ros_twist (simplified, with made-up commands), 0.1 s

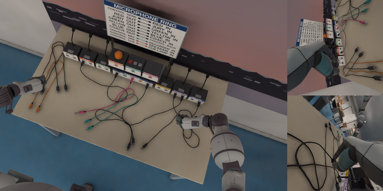R 672 -355 70, 41 44 -80, -56 82 16, 1, tips 17 42 153, 25 72 155, 9 56 79. L 555 457 211, 62 36 -70, -51 86 -1, 12, tips 21 -35 154, 23 -81 155, 8 -54 93. Base. Camera 218 -181 1477, 34 5 -94, 34 -94 7

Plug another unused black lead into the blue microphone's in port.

right_twist: {linear: {x: 0.115, y: -0.039, z: -0.003}, angular: {x: -0.01, y: -0.01, z: -0.71}}
right_gripper: {position: 0.000}
right_thumb: {thumb_x: 0.000, thumb_y: 0.000, thumb_z: 0.000}
right_index: {index_x: 0.000, index_y: 0.000, index_z: 0.000}
right_middle: {middle_x: 0.000, middle_y: 0.000, middle_z: 0.000}
left_twist: {linear: {x: 0.000, y: 0.000, z: 0.000}, angular: {x: 0.00, y: 0.00, z: 0.00}}
left_gripper: {position: 0.012}
left_thumb: {thumb_x: 0.000, thumb_y: 0.000, thumb_z: 0.000}
left_index: {index_x: 0.000, index_y: 0.000, index_z: 0.000}
left_middle: {middle_x: 0.000, middle_y: 0.000, middle_z: 0.000}
cmd_vel: {linear: {x: 0.000, y: 0.000}, angular: {z: 0.00}}
